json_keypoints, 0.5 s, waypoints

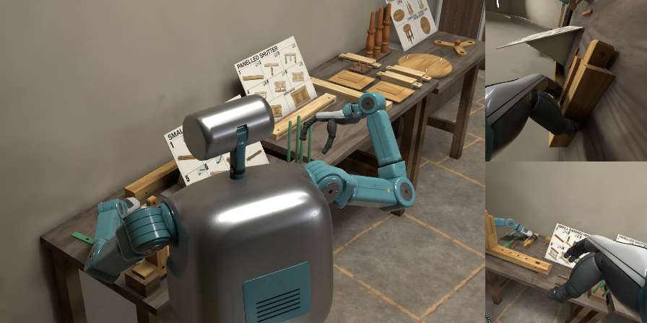R 364 -400 352, -1 47 -88, 93 33 16, 74, tips 15 2 124, 22 91 125, 4 91 126. L 678 141 28, 54 7 -84, -48 85 -24, 51, tips 15 -14 124, 21 -79 125, 4 -81 125. Base. Camera -1162 591 1387, 77 -37 -52, -44 -90 0
{"right": {"points": [365.1, -455.7, 458.4, 320.0, -415.3, 344.8, 407.1, -384.4, 359.8], "thumb": [14.8, 2.2, 124.4], "index": [21.6, 90.9, 125.5], "middle": [4.3, 90.7, 125.7]}, "left": {"points": [613.0, 132.0, 128.5, 660.7, 170.6, 19.5, 694.6, 110.8, 36.2], "thumb": [15.0, -14.1, 124.4], "index": [21.1, -78.6, 125.3], "middle": [4.1, -81.1, 125.0]}, "base": [0.0, 0.0, 0.000]}

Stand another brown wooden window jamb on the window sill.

{"right": {"points": [365.1, -455.7, 458.5, 320.0, -415.3, 344.8, 407.1, -384.3, 359.8], "thumb": [15.0, 1.6, 124.3], "index": [21.5, 91.0, 125.4]}, "left": {"points": [605.9, 122.4, 195.5, 665.0, 162.7, 95.3, 686.7, 111.8, 103.2], "thumb": [17.1, -45.1, 117.2], "index": [20.4, -58.1, 121.2], "middle": [4.3, -69.8, 122.3]}, "base": [-0.1, 0.0, 0.000]}
